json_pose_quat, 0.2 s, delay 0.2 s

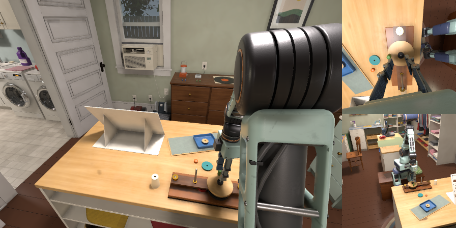R 438 -98 140, 0 0 -100, -100 1 0, 41. Base. Camera 9 131 685, 85 -4 -52, -4 -100 0
{"arm": {"position": [0.438, -0.098, 0.140], "rotation": [0.002, -0.703, 0.711, -0.001], "gripper": 0.041}, "base": [0.000, 0.000, 0.000]}

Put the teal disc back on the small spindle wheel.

{"arm": {"position": [0.526, -0.093, 0.140], "rotation": [-0.001, -0.656, 0.755, 0.001], "gripper": 0.074}}
